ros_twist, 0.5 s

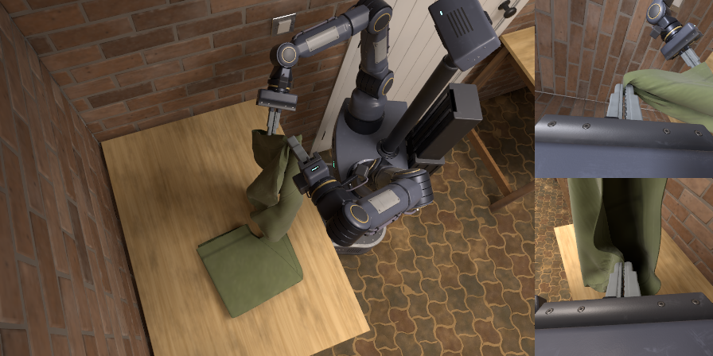R 451 161 399, 9 83 -54, 98 0 17, 2. L 414 323 646, 49 -86 -15, -26 2 -97, 3. Base. Camera 504 750 1448, -4 -39 -92, -100 -4 6

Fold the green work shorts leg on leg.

right_twist: {linear: {x: 0.041, y: -0.049, z: 0.048}, angular: {x: -0.19, y: -0.28, z: -0.06}}
right_gripper: {position: 0.000}
left_twist: {linear: {x: 0.012, y: -0.015, z: -0.020}, angular: {x: 0.10, y: 0.08, z: 0.40}}
left_gripper: {position: 0.000}
cmd_vel: {linear: {x: 0.000, y: 0.000}, angular: {z: 0.000}}
